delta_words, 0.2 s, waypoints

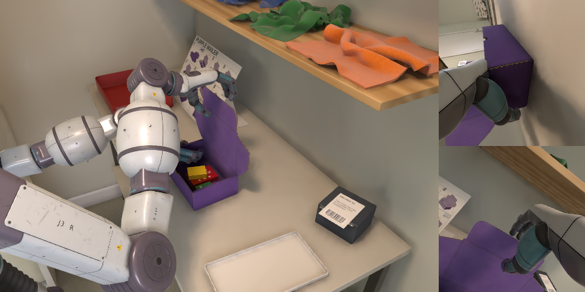R -11 503 938, 43 87 25, 75 -50 43, 63, tips 21 16 153, 30 100 155, 6 100 154. L -101 735 1017, 77 46 45, -50 -1 87, 40, tips 22 -28 153, 30 -88 155, 6 -88 154. Base. Camera 779, -1 58 82, 100 1 0

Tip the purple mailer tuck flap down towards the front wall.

R right 2 away 2 tipaway 0 close 1t500500500i500500500m500501500 L right 2 down 5 tipaway 2 cw 1 tipright 3 close 1t500500500i500500500 B500500500
